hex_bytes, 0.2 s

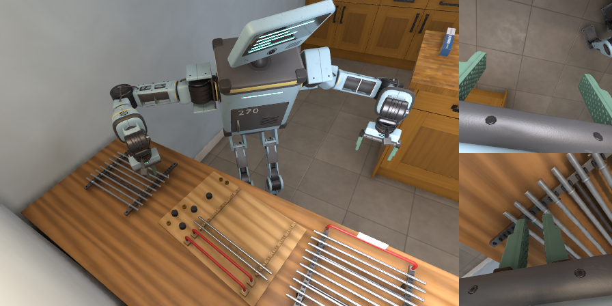R -395 813 703, -7 99 12, -88 0 -47, 18. L 519 773 724, 0 100 0, -84 0 54, 110. Base. Camera 1754, -5 71 70, 100 8 0

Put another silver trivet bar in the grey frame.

800800800800800800D64800800800800800800000A1C93D93D
